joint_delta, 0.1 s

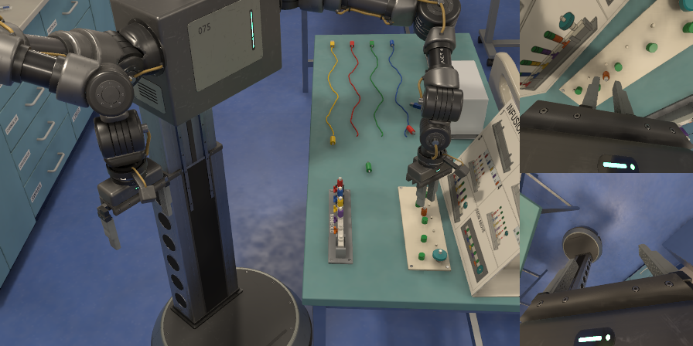R joints -19 123 17 139 -62 16 153, 334 -425 342, 0 0 -100, 0 -100 0, 110. L joints 83 31 -117 87 -59 -5 -47, 525 277 61, 0 0 -100, -23 -97 0, 25. Torso joints 890. Camera 1141 -855 1138, -58 53 -62, 71 70 -6

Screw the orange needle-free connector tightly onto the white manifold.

L493497498493505498495500
